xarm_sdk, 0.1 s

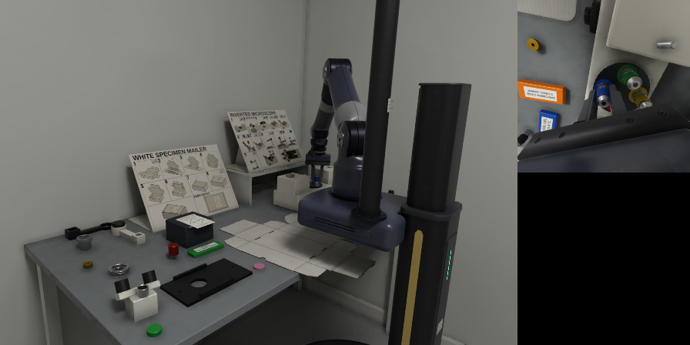R 442 -371 869, 0 0 -100, 87 49 0, 24. Base. Camera -442 996 1265, 66 -72 -22, -74 -68 2
arm.set_servo_cartesian([442.1, -371.0, 868.5, -180.0, 0.0, 119.6])
arm.set_gripper_position(185)
base.move(0.0, 0.0, 0.0)

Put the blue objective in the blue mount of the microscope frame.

arm.set_servo_cartesian([441.4, -370.8, 866.2, -180.0, 0.0, 119.6])
arm.set_gripper_position(138)
